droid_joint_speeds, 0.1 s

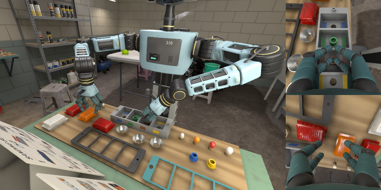R joints 81 52 -89 101 -97 85 -54, 480 -223 86, 0 0 -100, 23 -97 0, 53, tips 19 -35 131, 19 34 131, -19 34 131, -19 -34 131. L joints 95 47 -120 120 -86 29 -113, 383 27 64, 4 -61 -79, -100 -5 -1, 5, tips 19 11 131, 19 -11 131, -19 -10 131, -19 9 131. Torso joints 726. Base. Camera 878 236 464, -81 -37 -47, -43 90 4

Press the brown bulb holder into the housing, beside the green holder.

[0.00, 0.03, 0.00, 0.05, -0.01, 0.00, 0.02, 0.53, 0.000, 0.000, 0.000, 0.000, 0.000, 0.000, 0.000, 0.000, 0.000, 0.000, 0.000, 0.000, 0.17, 0.17, 0.09, 0.17, 0.14, 0.18, -0.03, 0.70, 0.000, 0.000, 0.000, 0.000, 0.000, 0.000, 0.000, -0.031, 0.000, 0.000, 0.031, 0.001, 0.002, 0.000, 0.000, 0.00]
